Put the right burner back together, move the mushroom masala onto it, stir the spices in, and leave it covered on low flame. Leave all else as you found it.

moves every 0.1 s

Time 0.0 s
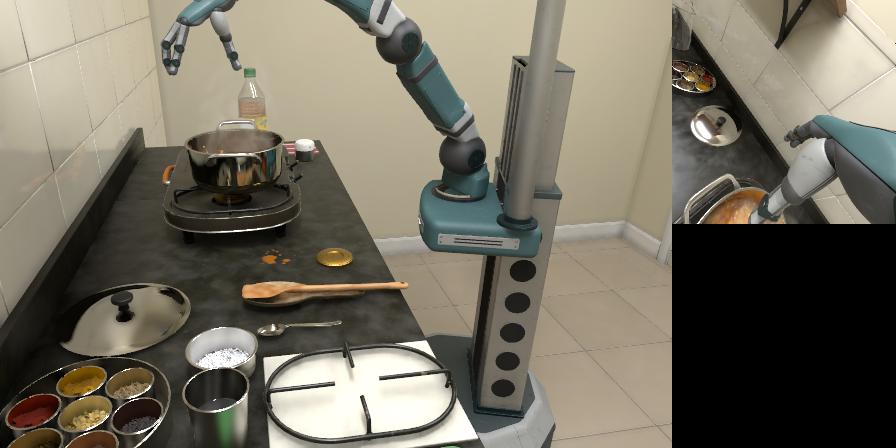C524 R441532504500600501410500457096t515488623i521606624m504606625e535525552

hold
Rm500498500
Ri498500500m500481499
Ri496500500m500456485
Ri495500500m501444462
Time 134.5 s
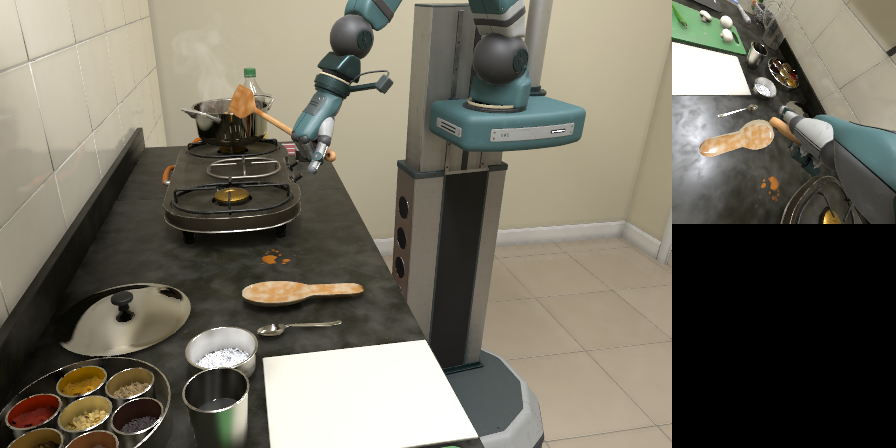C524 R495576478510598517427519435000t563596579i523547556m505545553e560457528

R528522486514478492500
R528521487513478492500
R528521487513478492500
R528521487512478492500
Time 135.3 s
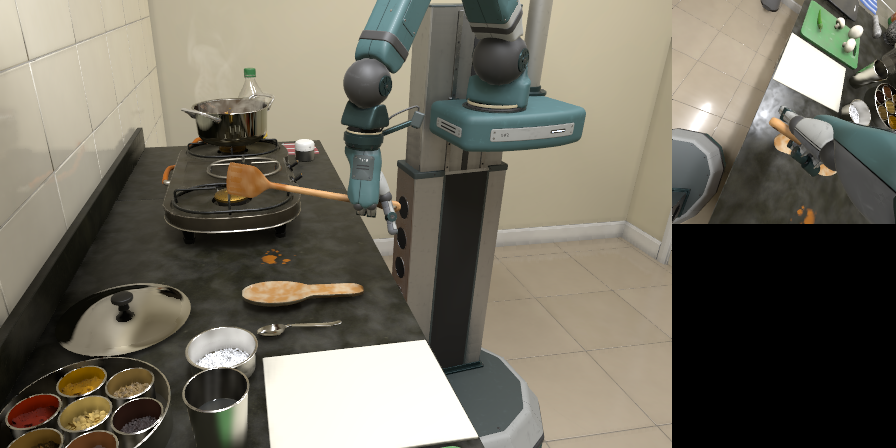C524 R517594470507582556485557419000t564596579i523547556m505545553e553469509

R520542492508484494500
R512549495505490496500
R505549498502495498500
R501544500
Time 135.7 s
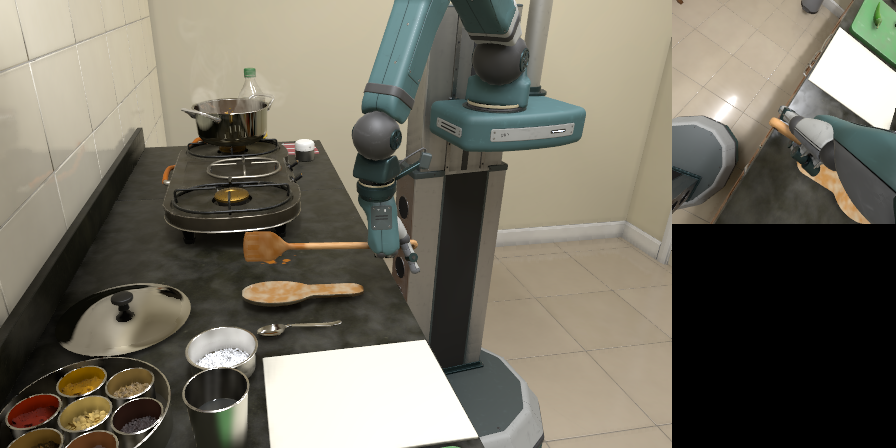C524 R523612467503577564503564423000t564596579i523546556m505545554e548482497

R500535501
R500525500
R500513500
R500505500
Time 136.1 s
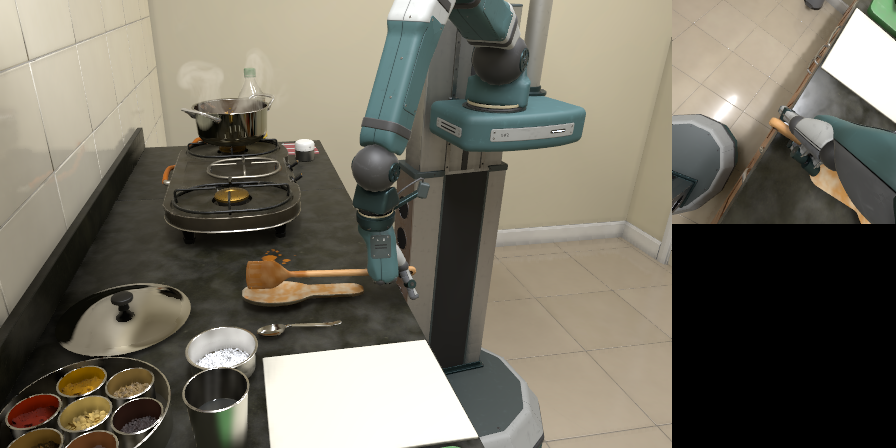C524 R523623468503577564503564423000t564596579i523546556m505545554e545490493

hold
hold
R500499500i500501497m500502496
R500498500i500498508m500498509
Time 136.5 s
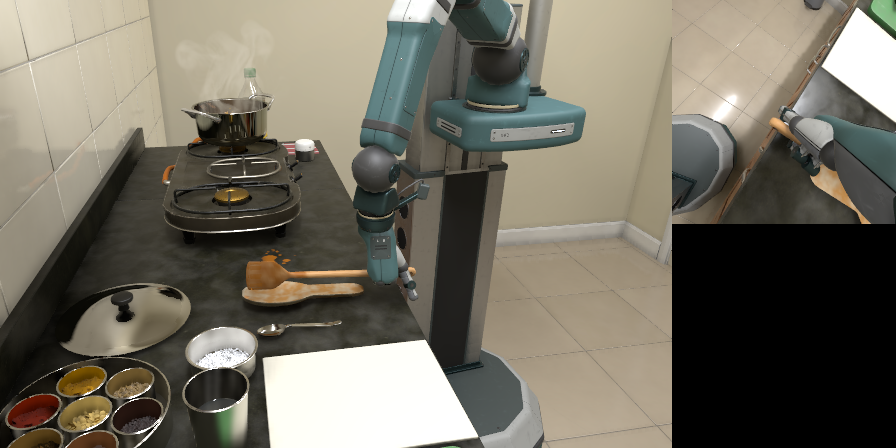C524 R523624468503577564503564423000t564596579i523546556m505545553e545490493

R500497500i499506531m500504534
R500496500i500527547m499531555
R500495500i502536540m499542549
R500495500i503530521m499537527
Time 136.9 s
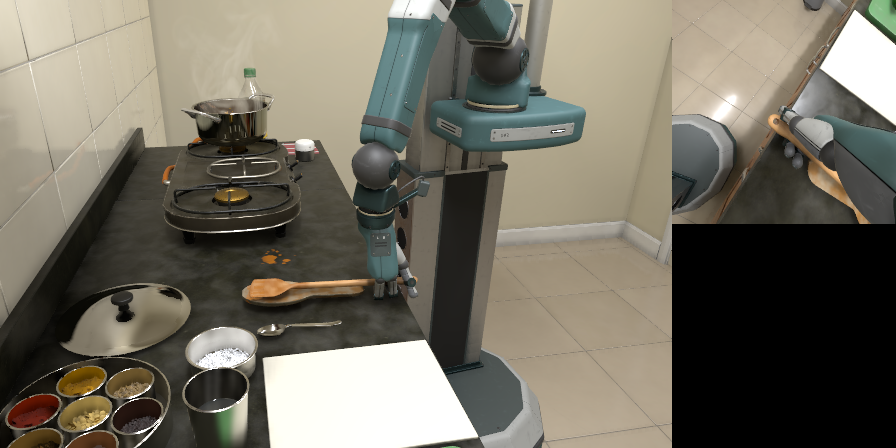C524 R522622468502577563502563423000t564596579i523564599m505561603e546488494

R501496500500500500500i499515506m500526509
R500499499i500506501m501523506
R500499498m501524504
R500498499m501523503
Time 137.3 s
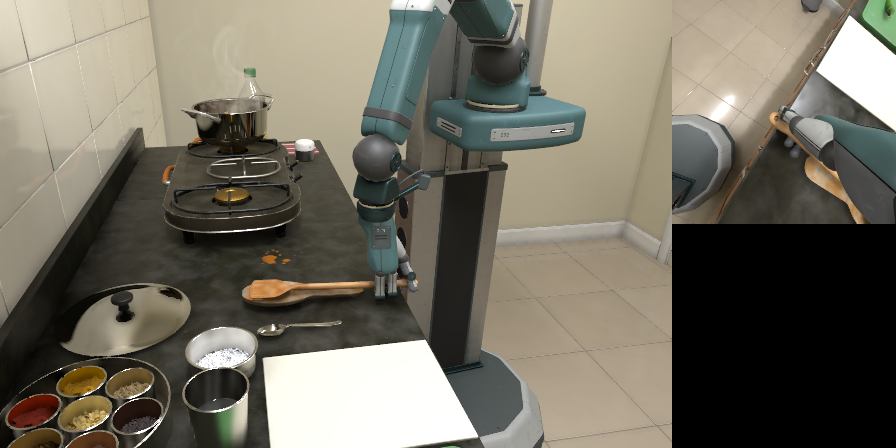C524 R522619468502578563502563422000t564596579i523580605m505576610e546486495

R501498499m500521502
R501498499
R501498499t501499501i499499500
R501498499m500507500
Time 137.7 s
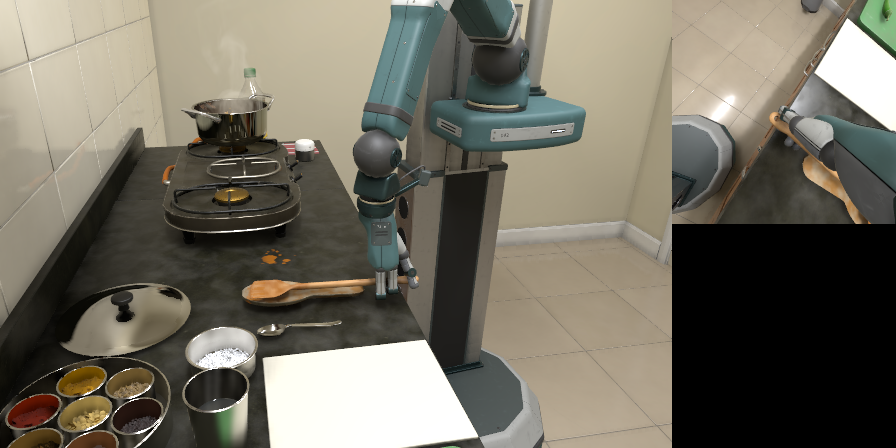C524 R522618468502578563502563422000t564596579i523581605m505594612e547485495

R500498499m500502500
R500498500m499499500
Rm499493500
Rm500490499
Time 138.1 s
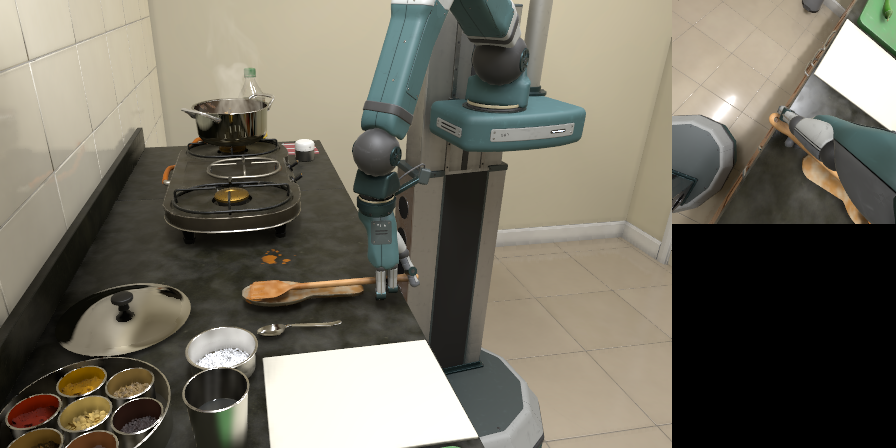C524 R523617468502577563502563423000t565595580i523580605m505594612e547485496

Rm500490499
Ri501500500
Ri500506499m500493505
Ri499513501m500500504
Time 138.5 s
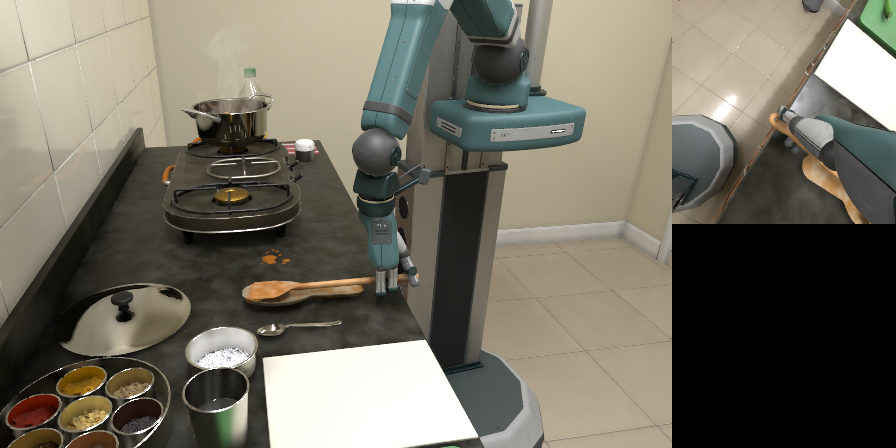C524 R523617468502577564502563423000t565595580i523581605m505584612e547485496

Ri499512502m500502504
Ri499493504m500506503
Ri499494505m500505503
Ri499494505m500505503
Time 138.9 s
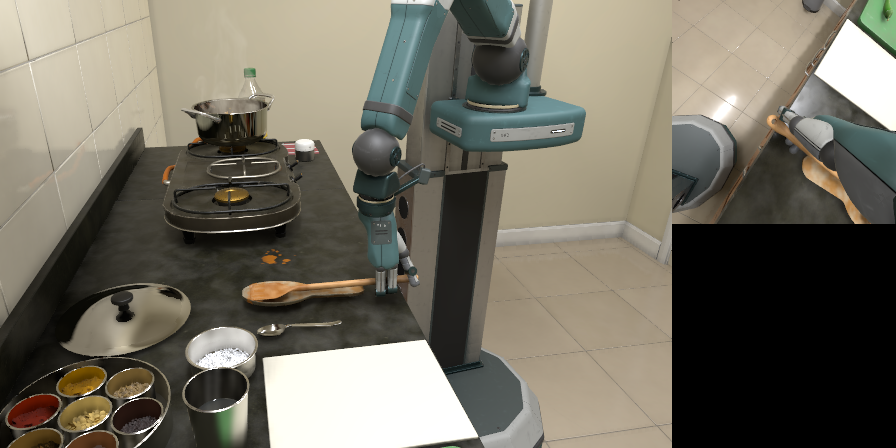C524 R523617468502577564502563423000t565595580i522587608m505587617e547485496

Ri499493504m500505503
Ri500493504m500505503
Ri500493504m500505503
Rm500505502
